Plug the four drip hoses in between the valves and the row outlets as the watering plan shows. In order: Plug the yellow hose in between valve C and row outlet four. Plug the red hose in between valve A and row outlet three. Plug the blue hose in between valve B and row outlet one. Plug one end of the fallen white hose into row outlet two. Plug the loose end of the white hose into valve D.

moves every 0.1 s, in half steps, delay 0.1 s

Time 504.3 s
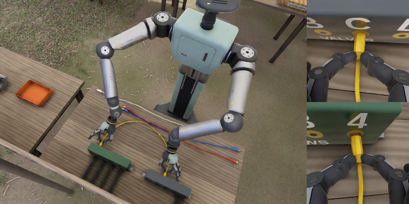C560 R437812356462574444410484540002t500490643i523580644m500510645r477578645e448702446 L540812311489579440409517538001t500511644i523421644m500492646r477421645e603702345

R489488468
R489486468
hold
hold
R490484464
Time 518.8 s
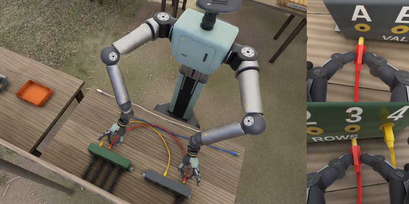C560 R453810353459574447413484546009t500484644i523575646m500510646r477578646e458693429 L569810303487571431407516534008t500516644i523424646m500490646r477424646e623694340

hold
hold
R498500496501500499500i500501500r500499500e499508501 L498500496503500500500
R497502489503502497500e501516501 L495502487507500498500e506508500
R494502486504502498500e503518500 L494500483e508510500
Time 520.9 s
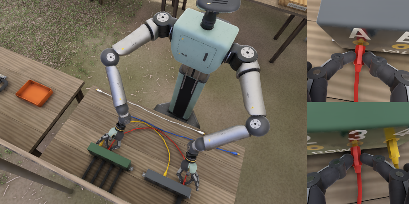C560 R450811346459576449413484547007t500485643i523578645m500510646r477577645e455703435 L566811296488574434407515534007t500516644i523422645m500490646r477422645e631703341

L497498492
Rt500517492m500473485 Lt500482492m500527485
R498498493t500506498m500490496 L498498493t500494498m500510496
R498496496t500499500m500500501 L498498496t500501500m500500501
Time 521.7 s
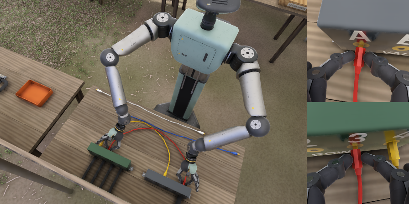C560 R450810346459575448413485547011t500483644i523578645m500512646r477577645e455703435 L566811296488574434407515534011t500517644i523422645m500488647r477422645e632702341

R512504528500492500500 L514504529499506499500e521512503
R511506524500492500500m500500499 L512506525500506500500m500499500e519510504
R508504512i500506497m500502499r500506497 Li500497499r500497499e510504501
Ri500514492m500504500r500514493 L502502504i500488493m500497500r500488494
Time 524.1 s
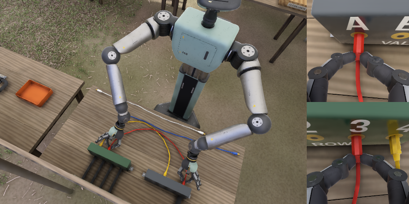C560 R451812348463577447410484540002t500489643i523587641m500509645r477588640e455703435 L567812299485575436410516540002t500511643i523414641m500491645r477411640e634704342

R504496504 L503496503i500505502r500504502
R505496507i500494503 L504496504
R505496507 L504496504i500502501r500502501
Ri500497501r500498501 Lr500502501
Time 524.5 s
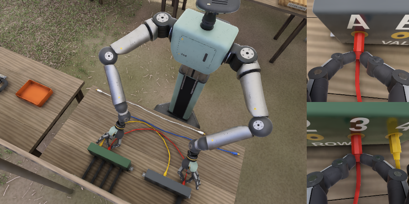C560 R451812349463575446410485541002t500489643i523581644m500508645r477581644e453702437 L567813299484574435409515539002t500511643i523421644m500491645r477416643e636704342

hold
hold
Lr500502501
Rt500538472m500447448 Lt500462472m500553448
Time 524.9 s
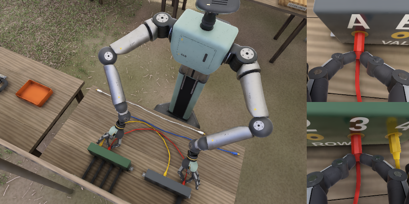C560 R451812349462575446410485541002t500489643i523578645m500508646r477580645e453702437 L567812299484574434409515539002t500511643i523422645m500491646r477418643e636704342

Rt500529482i500506497m500457465r500505497 L503496503t500471481i500493497m500544465r500496497
R504498504t500508496i500514492m500484491r500516490 Lt500492495i500483491m500516490r500488492
Rt500491501i500519489m500509500r500517489 L501496501t500509501i500482489m500491500r500486492
R506496505t500489502i500515490m500513501r500515490 L500496503t500511501i500483488m500487501r500487491
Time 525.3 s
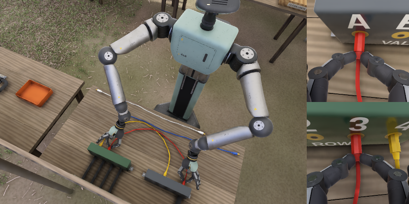C560 R451812349462575446410485541003t500488644i523584642m500508646r477585641e453702438 L567812299484574434409515539003t500512644i523415642m500492646r477414641e637704342

R506492508500504500500t500488502i500511492m500514501r500510492 L503488508500494500500t500511502i500490492m500486502r500489492
R503484508499512499500t500493501i500507494m500508501r500506495 L506480514500486500500t500507501i500494494m500492501r500492494
R506476514500520497500t500498500m500502500 L514472521500478503500t500502500m500498500
R511468521500526497500m500499500 L522464529500470503500i500498498
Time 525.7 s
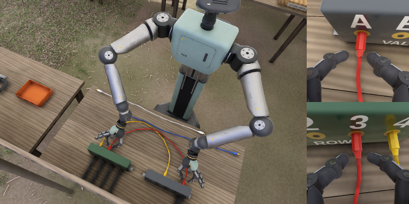C560 R452810350461575447412485545027t500477645i523601631m500522647r477601630e453702438 L568810301487574434407515534026t500522645i523399631m500479647r477399631e637704342

R515462533499530499500 L537460540500464503500t500499500m500501500
R519462542499530499500 L551464548501464501500
R522468547499532499500 L561472549501462501500e487526505
R523474549499532499500 L561482549500462503500e466502496
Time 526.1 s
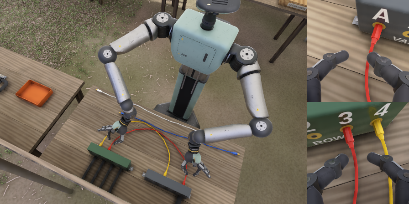C560 R455803357452576456423487562026t500477645i523603629m500521646r477602629e452702439 L576802308502574433401513511025t500522645i523397629m500479646r477397629e639709343

R520484543499528499500 L551490542500468503500e436454484
R517492538499524499500 L547494532500472500500e420426480
R516496539499522499500 L549494529499472499500e423430486
R519496545497526500500e523502469 L558498535500468500500e432444491
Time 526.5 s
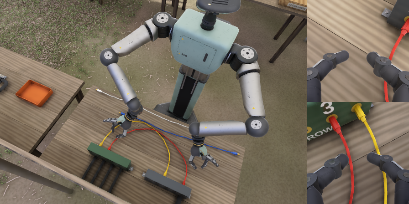C560 R459800366445576466438489577026t500477645i523603629m500521646r477603629e454706438 L588800317516574435401510488025t500522645i523397629m500479646r477397629e629702341

R523496551497530500500e532482451 L568498541500464500500e439456498
R528496553499532499500e543454433 L574498541499462501500e453466503
R526500554499532499500e551440427 L574502541499462501500e472478501
R521500554500532500500e555442431 L574504541499462501500e485486502
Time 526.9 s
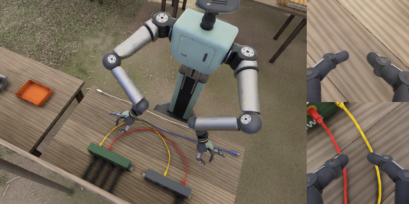C560 R464799377440577477455492589026t500477645i523603629m500521646r477603629e460702429 L602799325530574440407508463025t500522645i523397629m500479646r477397629e617692341

R522502556500534500500e556456443 L571504541499462501500e494494497
R523504554499534499500e552470453 L568504541499462501500e500494500
R523506554497534500500e545480463 L571506541500462500500e504496498
R525506556497534500500e544486467 L569508540499462501500e518502498
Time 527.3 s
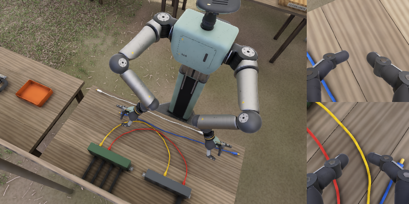C560 R469800389436577491478493597026t500477645i523603629m500521646r477603629e471693416 L618801334545574450421506439025t500522645i523397629m500479646r477397629e615690341

R526510554499532499500e543490471 L571510538499462501500e542512496
R525514550499532499500e539494476 L571512535499464501500
R522518550497532500500e542496476 L571518533499464501500
R513526545497532500500e533504482 L563522529497464500500
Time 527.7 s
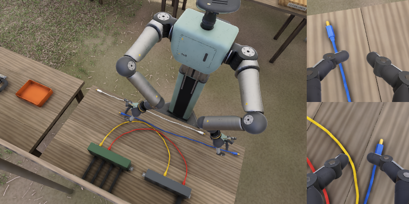C560 R475803400436577505503495600026t500477645i523603629m500521646r477603629e480690410 L634803342556574463442504419025t500522645i523397629m500479646r477397629e623691340

R506530535497532500500e521510489 L553524522497464500500
R497528524499530499500e508520497 L539526514497466500500
R492524514499524499500 L527524506499472501500
R492516509497518500500 L516518504500480500500
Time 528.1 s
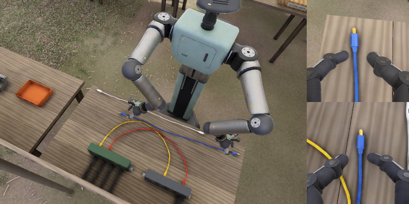C560 R477809408438576519526497597026t500477645i523603629m500521646r477603629e485692407 L646809347564574478466502406025t500522645i523397629m500479646r477397629e632696340

R496510504499512501500 L507510501500486500500
R497504503
hold
L500498503
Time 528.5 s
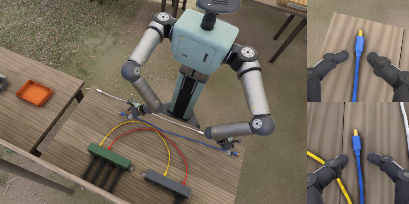C560 R476811409440576524535498594026t500477645i523603629m500521646r477603629e485695408 L649812347566574485476502403025t500522645i523397629m500479646r477397629e634697341

hold
R497502503 L501500501
R485514508499502499500 L514512499497498500500
R472526515499504499500 L525526496497496500500
R469536515500506500500 L527534495500496500500
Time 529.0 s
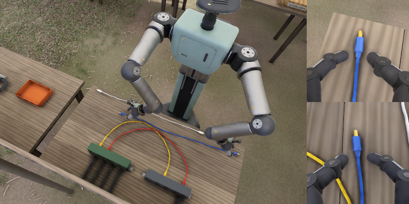C560 R474813409440577524536498593026t500477645i523603629m500521646r477603629e484696408 L650813347566574485477501403025t500522645i523397629m500479646r477397629e635698341

R474538511 L522534496500496500500
R483530509499502501500 L514528499e513528507
R492520506 L507518501e513524507
R499510504499500499500 L501508501e506510503
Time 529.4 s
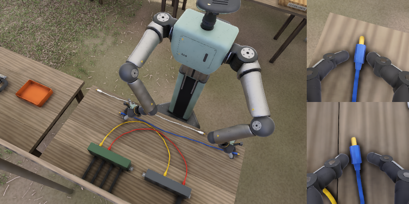C560 R469821412441576526539499592026t500477645i523603629m500521646r477603629e482701410 L655821345566574487479501402025t500522645i523397629m500479646r477397629e638703342

hold
hold
Lt500501501
Rt500502500m500499500 Lt500500501m500501500
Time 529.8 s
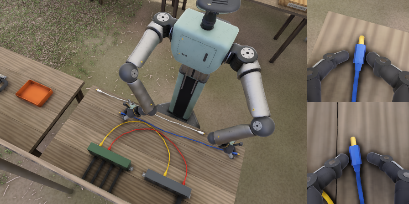C560 R468822412442577526539498592026t500478645i523603629m500521646r477603629e482702411 L655821345566574486479500402024t500521644i523397629m500479646r477397629e639705342

R500506503t500505500m500495500 L500504503t500496500m500504500
R500508503 L502508504m500504500
R502510504t500505500m500495500 Lm500504500
Rt500505500m500495500 Lt500496500m500504500
Rt500505500m500495500 Lm500504500
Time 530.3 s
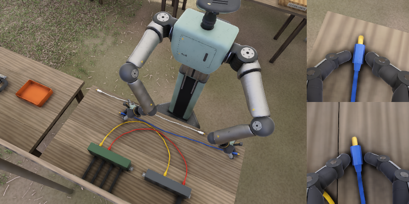C560 R468822411441577525538499592019t500480645i523603629m500516647r477605627e482702410 L655821345566573486479500402019t500520644i523397629m500483646r477397629e638705342

Rt500505500m500495500 Lm500505500
Rt500506500m500495500 Lm500505500
Rm500500499 Lm500505500
Rt500511496i500498502m500486494r500496504 Lt500496500m500505500
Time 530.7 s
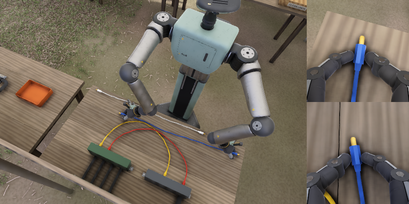C560 R468822411441577525538499593013t500481646i523603629m500512647r477605627e482702410 L655821345566573485479499402014t500519645i523397629m500487647r477397629e638705342

R502508507t500521491i500494505m500472485r500494505 L500506506t500499500m500501499
R503500508501498499500t500528485i500494505m500463476r500493506 L500494506503504500500t500490497i500503503m500515493r500503502
R503486506501492499500t500527486i500494505 L496478504504510501500t500481492i500505504m500528484r500505505
R503466500500484500500i500494505m500465477r500494505 L485454502503520500500t500478490i500506505m500530482r500506505
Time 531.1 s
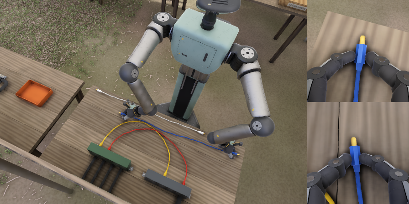C560 R469822412441577525537498593008t500483645i523598633m500509646r477603628e482702410 L655821345566574485478500402011t500519645i523398629m500490646r477398630e639705342

R504452496500476500500t500524488i500493505m500468480r500494505 L467440500503528500500t500484493i500506505m500521489r500506505
R508444486503472500500t500518492i500493505m500476487r500494505 L447438495503532500500t500489496i500506505m500514494r500506505
R512444473503470500500t500512495i500493504m500483492r500494505 L430446490503534500500i500507505r500507505
R517450458503468500500i500493504r500493505 L419458488504536498500i500507504m500515493r500507505e433472493
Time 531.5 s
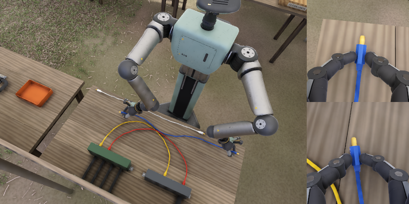C560 R470812410438577516522497598008t500483645i523591638m500509646r477596635e481694410 L648810344562574475460502409009t500518644i523405635m500491646r477405636e637697341

R519458453503468500500i500494504r500493504 L412470486504536498500i500507504e415470495
R521468445503468500500i500494503r500493504 L409478484503538500500i500507504r500505503e415474500
R522476444503470500500i500496502r500493504 L409482487503536500500i500507504r500503502e425480504
R523484442503470500500i500499500r500493504 L410486488504536498500i500507504e425478507
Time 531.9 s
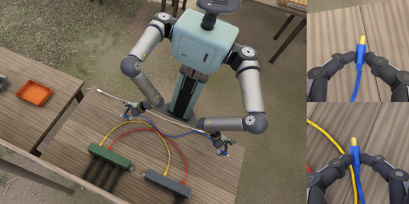C560 R474803398436577502497495600009t500483645i523583643m500510646r477587640e485685407 L629803340553575461436505424010t500518644i523413640m500491646r477412641e621691340

R526490440501468501500i500498501r500494503 L410492485504536498500i500507503r500502501e430482508
R524494438501468501500t500514495m500480491r500496502 L409494484503536500500t500487494m500519490r500501500e441488511
R524496438504468501500t500513495i500497501m500482491r500496501 L409496484503536500500t500484493m500523488
R523498437503468500500t500515494m500478489r500497501e499512499 L409498481501538499500t500482492m500526485r500502501
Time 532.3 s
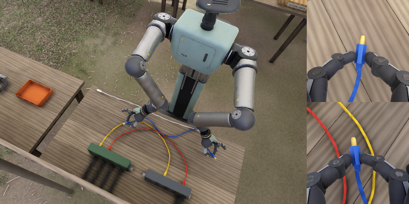C560 R479801384437577488474493596009t500483645i523580644m500510646r477581644e491682404 L609801336541576450417508444010t500518644i523422645m500491646r477415642e606687342

R522500438501468501500t500518492m500474486e479528505 L410500479501538499500t500480490m500529482r500504502
R516504439501468501500t500520491i500499500m500471483e472532510 L410502479503536497500t500477489m500532480e476502508
R513506439501468501500t500522490m500468481e482518505 L413502477504536498500t500476488m500533478e487504505
R512508437501468501500t500525488m500465478e472530515 L414504472503536500500r500503501e490502502
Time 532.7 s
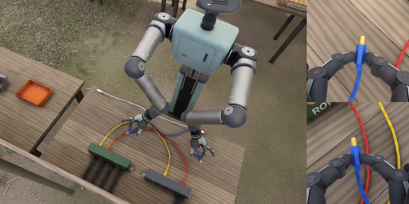C560 R483801369441577475451490587009t500483645i523578645m500510646r477578645e489686405 L588802331527577442405511470009t500517644i523423645m500491646r477418644e598686345

R510510436501468501500t500525487m500464476e464542521 L415506468501536499500e507516495
R500516438503470503500e464540521 L416510461501538499500e528534490
R495520441503468503500t500525487e467536521 L425518458501538499500r500502501e543544488
R491520445501468501500e467526521 L437518453501536499500e546540491
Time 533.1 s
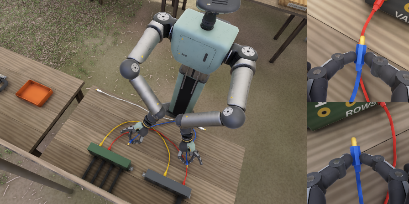C560 R485804355447576464432487573008t500484645i523577645m500509646r477578645e483693408 L569804323512578438401513497008t500517644i523423645m500491646r477421645e599690345

R488520454501470501500e471518520 L450520454501536499500e546532491
R489516465501472501500e474516519 L466518460500534497500e544524491
R489512476500476500500e474514519 L479516467500528497500e539518493
R492510488500482500500t500523489m500467479e479512516 L489512479500518500500e531516496
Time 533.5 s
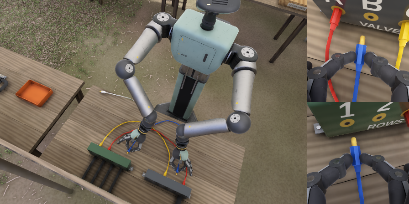C560 R482808343455576454418485555008t500484645i523577645m500509646r477578645e477697413 L557808313498578438404516523008t500517644i523423645m500491646r477423645e608697342

R494506495500488500500t500517493i500498501m500474486r500498501e486510512 L495506487500512500500e522510496
R499500499t500511496m500482492e495508506 Lt500479490m500530482
R500498500i500499501m500482491 Lt500485493i500502501m500522488r500502501
R501498501t500512495i500501500r500501500 Lt500490496m500515493
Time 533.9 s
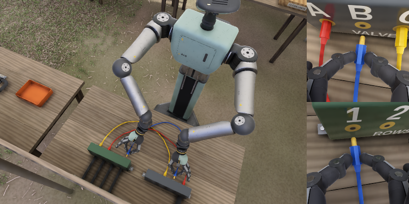C560 R481810341459576450413485547009t500483645i523576646m500510646r477576646e473699415 L555810309492579439407516533008t500517644i523423645m500491646r477423645e613699342

Li500501501r500501500
hold
Li500499500r500499499
hold
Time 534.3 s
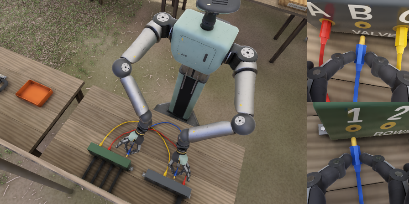C560 R481810341459576450413485547009t500483645i523577646m500510646r477577645e473699415 L555810309492579439407516533010t500518644i523424646m500490646r477424646e613699342

hold
hold
hold
hold
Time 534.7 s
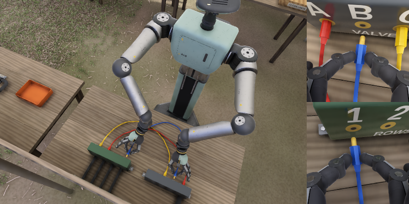C560 R481810341459576450413485547009t500483645i523577646m500510646r477577645e473699415 L555810309492579439407516533010t500518644i523423646m500490646r477423645e613699342

hold
hold
hold
hold
